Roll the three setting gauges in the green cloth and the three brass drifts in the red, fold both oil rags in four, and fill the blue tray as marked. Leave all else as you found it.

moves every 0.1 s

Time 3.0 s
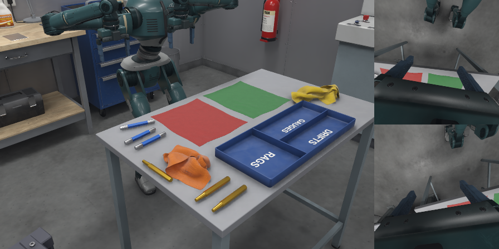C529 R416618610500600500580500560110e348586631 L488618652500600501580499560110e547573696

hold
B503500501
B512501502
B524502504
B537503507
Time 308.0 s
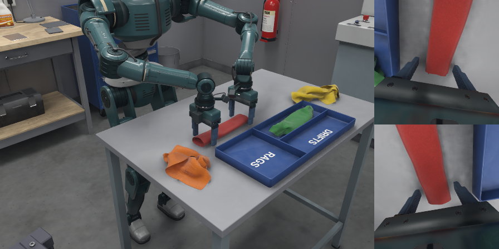C529 R509663511499600500567500426082e437589512 L547664550500600500432500574084e558586621

L499504501499501499497
R500501500 L500502500500500500500
hold
hold
hold
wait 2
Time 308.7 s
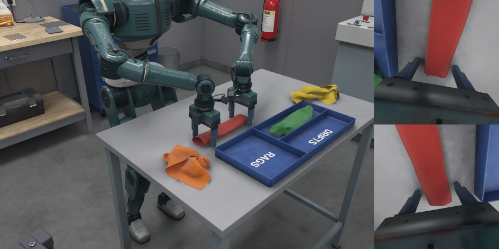C529 R509664512499600500567500426082e437590512 L546665550500600500433500574081e558587621

R500500500501500499494 L500500500500500500495
R500500500501500499489 L500500500500500500490
hold
hold
hold
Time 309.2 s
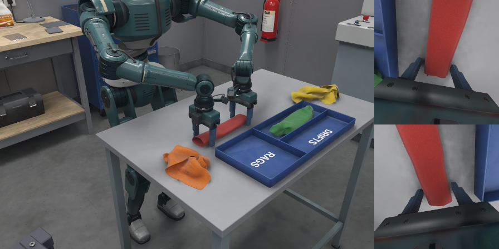C529 R509664512500600500567500426071e437590512 L546665550500600500433500574071e558587621

R500500500500500500494 L500500500500500500494
hold
R501500500500500500494 L499500500500500500494
hold
hold
hold
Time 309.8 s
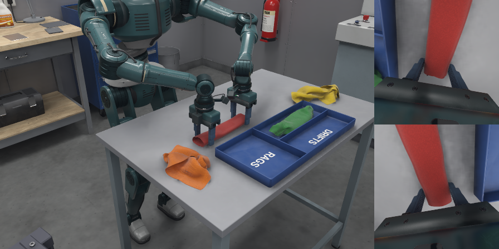C529 R509664512500600500567500426059e437590512 L546665550500600500433500574059e558587621

R500500501500500500495 L500500499500500500495
hold
hold
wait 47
R500500500500500500494 L500500500500500500494
hold
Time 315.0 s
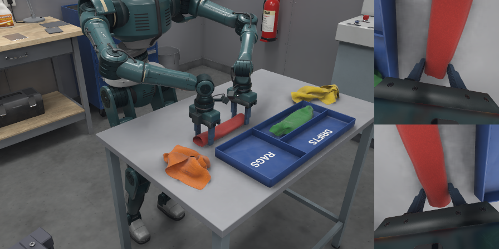C529 R509664512500600500567500426051e437590512 L546665550500600500433500574052e558587621

hold
hold
R501500500500500500495 L500500500500500500495
hold
L499500500500500500497
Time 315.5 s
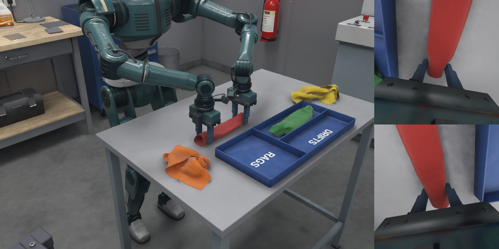C529 R509664512500600501567500426043e437590512 L546665550500600500433500574043e558587621

hold
hold
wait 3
L500500500500500500503
hold
hold
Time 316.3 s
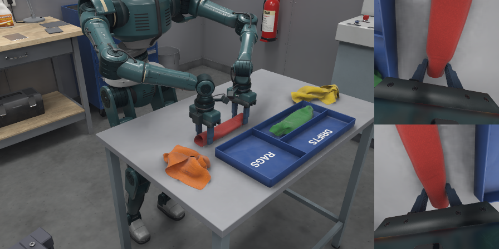C529 R509664512500600501567500426043e437590512 L546665550500600500433500574043e558587621

L500500500500500500497
hold
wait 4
L501500500500500500503
hold
hold
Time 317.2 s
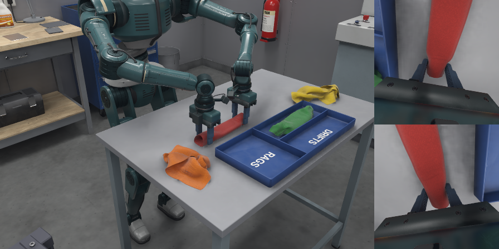C529 R509664512500600501567500426043e437590512 L546665550500600500433500574044e558587621

L500500500500500500497
hold
hold
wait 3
L500500499500500500503
hold
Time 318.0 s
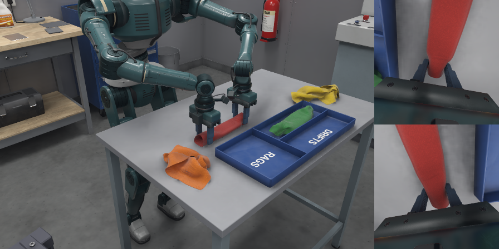C529 R509664512500600500567500426043e437590512 L546665550500600500433500574044e558587621

hold
L499500500500500500497
hold
hold
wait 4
L501500500500500500503
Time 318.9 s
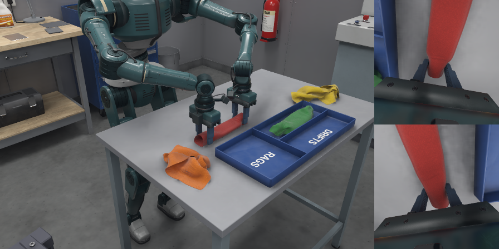C529 R509664512500600501567500426043e437590512 L546665550500600500433500574041e558587620

hold
hold
L500500500500500500497
hold
hold
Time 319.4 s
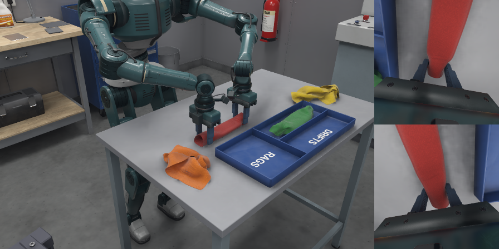C529 R509664512500600501567500426043e437590512 L546665550500600500433500574041e558587620

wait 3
L500500500500500500503
hold
hold
L500500500500500500497
hold
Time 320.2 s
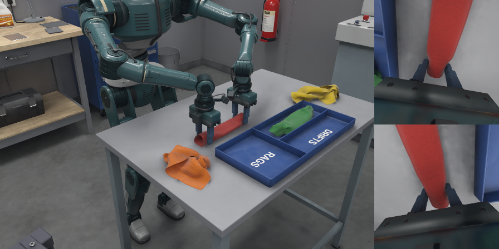C529 R509664512500600501567500426043e437590512 L546665550500600500433500574041e558587620

R500500500500500500494 L500500500500500500496
hold
L500500500500500500497
hold
R500500500500500500495 L500500500500500500497
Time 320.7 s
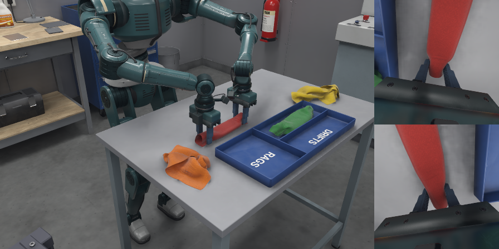C529 R509664512500600501567500426033e437590512 L546665550500600500433500574032e558587620

hold
R500500500500500500497
hold
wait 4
R500501500500500500503
hold
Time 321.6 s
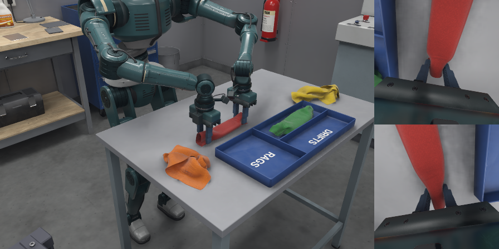C529 R509664512500600501567500426032e437590512 L546665550500600500433500574032e558587620

hold
R500500500500500500497
hold
hold
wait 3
R500500500500500500503
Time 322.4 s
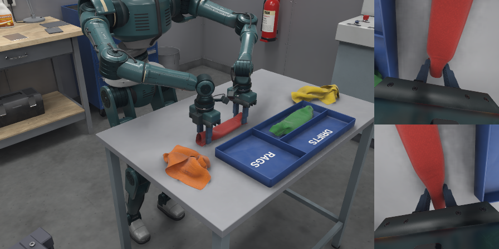C529 R509664512500600501567500426030e437590512 L546665550500600500433500574032e558587620

hold
hold
R500500500500500500497
hold
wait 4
R500500500500500500503
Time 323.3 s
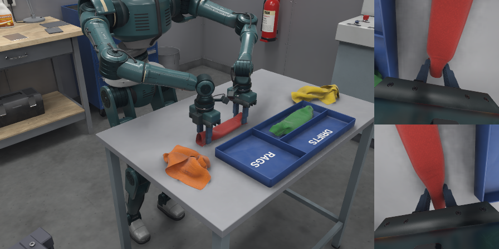C529 R509664512500600501567500426030e437590512 L546665550500600500433500574032e558587620

hold
hold
R500500500500500500497
hold
hold
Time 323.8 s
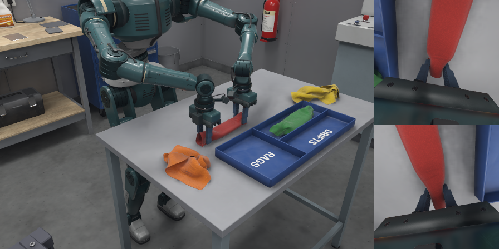C529 R509664512500600501567500426030e437590512 L546665550500600500433500574032e558587620

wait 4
R501500500500500500503
hold
hold
R500500500500500500497
hold
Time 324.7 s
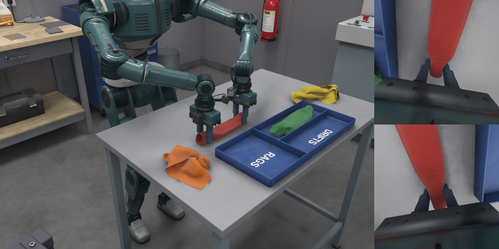C529 R509664512500600501567500426032e438590512 L546665550500600500433500574032e558587620

hold
hold
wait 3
R499500500500500500503
hold
R500500500
